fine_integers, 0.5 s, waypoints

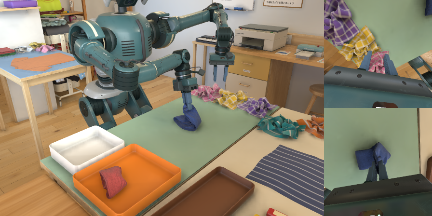R 402 16 80, 29 -9 -95, 93 -20 31, 7. L 388 273 136, 0 0 -100, -77 -64 0, 35. Base. Camera 1040 -816 565, -62 66 -42, 73 69 -1
40226,1644,8020,22370,17994,2540,679,38845,27281,13620,28381,-13397,-56,3456,0,0,0

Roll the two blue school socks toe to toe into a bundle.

37373,2330,5985,22341,16452,3576,655,38871,27248,13609,28348,-13444,-98,3456,-20,-22,2
